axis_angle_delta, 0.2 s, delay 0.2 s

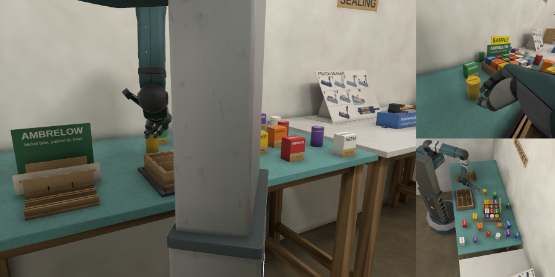R 226 -455 92, 56 -31 -77, -37 -92 11, 13, tips 15 33 125, 21 61 125, 4 61 125. Base. Camera -163 443 322, 21 -95 -25, -98 -21 0

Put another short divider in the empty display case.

position: 0.0 0.1 0.0; rotation: -0.21 0.22 -0.95 0.1; thumb: 0.0 0.0 0.0; index: 0.0 0.0 0.0; middle: 0.0 0.0 0.0
base: -4.7 -0.5 13.7
